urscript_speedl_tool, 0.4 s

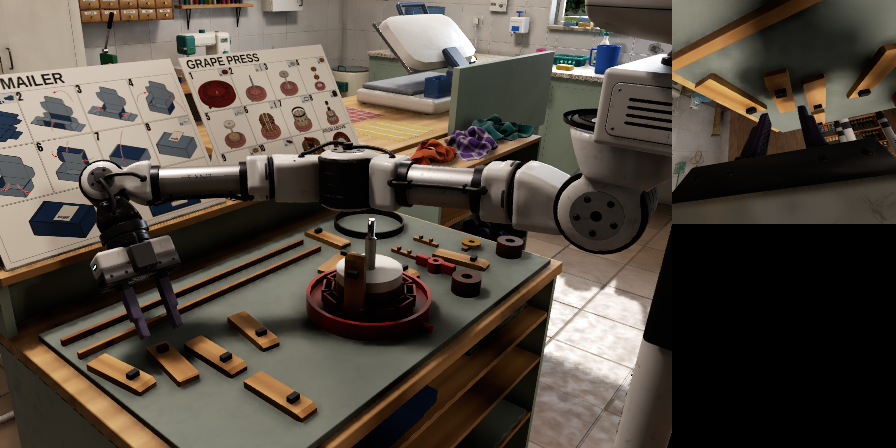R -246 465 754, 41 77 -49, 76 1 65, 39. Base. Camera 1412, 1 37 93, 100 -2 0

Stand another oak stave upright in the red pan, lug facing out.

speedl(in_tool([0.006, 0.003, 0.001, 0.00, 0.00, 0.00]), a=5)
rq_move(165)
set_base([0.000, 0.000, 0.000])
